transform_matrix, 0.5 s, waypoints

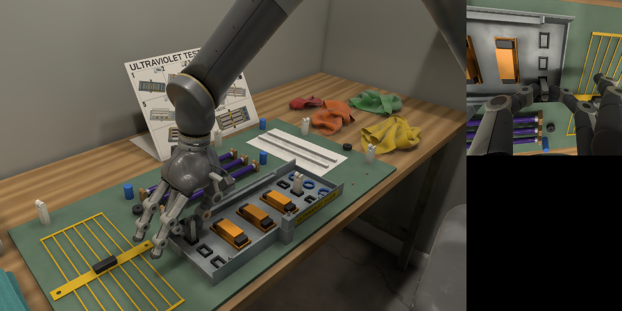R 582 64 64, 2 11 -99, 19 98 11, 15, tips 0 -20 175, 30 100 173, 0 18 178, -30 101 173. Base. Camera 170 484 565, 51 -70 -50, -81 -59 1
matrix: -0.982 0.186 0.018 0.582 0.187 0.977 0.107 0.064 0.003 0.109 -0.994 0.064; gripper: 0.015; thumb: 0.000 -0.020 0.175; index: 0.030 0.100 0.173; middle: 0.000 0.018 0.178; ring: -0.030 0.101 0.173
base: 0.000 0.000 0.000

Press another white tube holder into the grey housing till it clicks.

matrix: -0.982 0.186 0.018 0.581 0.187 0.977 0.107 0.063 0.003 0.109 -0.994 0.091; gripper: 0.019; thumb: 0.000 -0.022 0.176; index: 0.030 0.123 0.158; middle: 0.000 0.020 0.178; ring: -0.030 0.124 0.158
